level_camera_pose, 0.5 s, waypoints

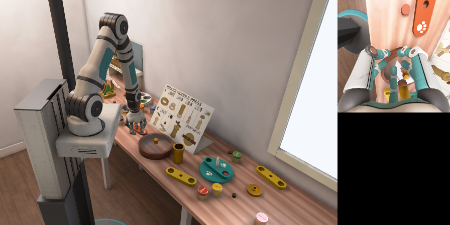R -156 898 1257, 4 99 9, 99 -3 -15, 37, tips 0 -26 147, 25 -8 147, 16 22 147, -16 22 147, -25 -8 147. Base. Camera 1004, 2 52 85, 100 -4 0
R461725564504599509599497485037t500500500i500500500m500500500r500500500l500500500 B500500500

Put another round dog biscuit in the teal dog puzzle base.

R444730588501600501592499461037
